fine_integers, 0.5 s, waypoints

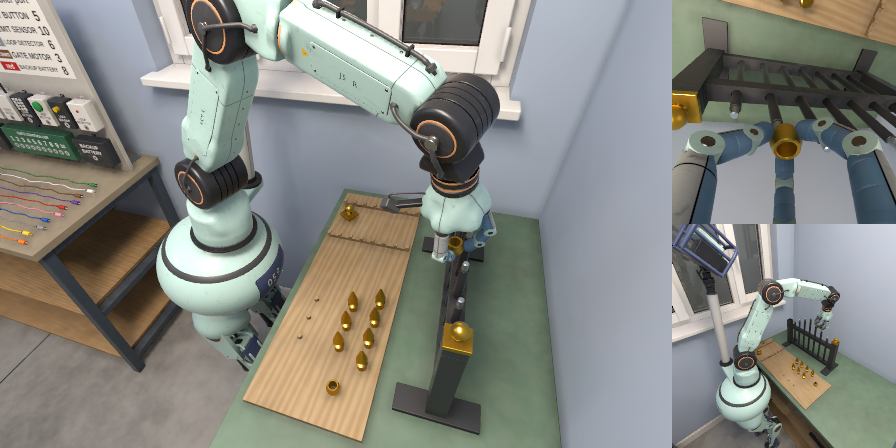R 517 -102 354, 14 22 -97, 31 92 26, 23, tips 0 -18 146, 18 10 146, -17 10 146. Base. Camera 488 -555 787, -27 70 -67, 95 32 -5
51739,-10203,35442,4982,29763,3716,2308,0,-1840,14607,1816,980,14627,-1669,1028,14590,0,0,0

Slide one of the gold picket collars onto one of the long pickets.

54245,-4041,37446,7609,29809,1339,814,0,-894,14225,468,135,13924,-425,476,14054,-11,-15,0
